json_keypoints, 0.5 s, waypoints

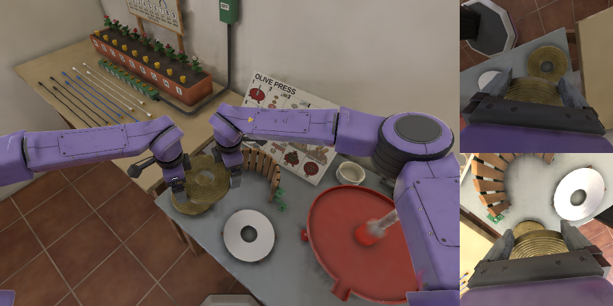R 500 1 189, 2 -1 -100, -95 -32 -1, 94. L 452 151 190, 0 1 -100, 95 32 1, 94. Base. Head 0 52. Camera 126 0 756, 62 0 -79, 0 -100 0
{"right": {"points": [498.5, 3.2, 308.7, 554.4, 19.8, 189.3, 446.5, -16.8, 188.1]}, "left": {"points": [452.2, 149.2, 309.6, 506.6, 168.7, 190.0, 398.4, 132.7, 189.3]}, "base": [0.0, 0.0, 0.000], "head": [0.001, 0.907]}

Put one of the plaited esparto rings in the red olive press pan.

{"right": {"points": [464.2, -43.2, 422.4, 518.7, -24.7, 302.6, 411.0, -62.0, 302.1]}, "left": {"points": [415.4, 96.1, 423.1, 469.8, 114.4, 303.3, 362.3, 76.5, 302.9]}, "head": [0.002, 0.904]}
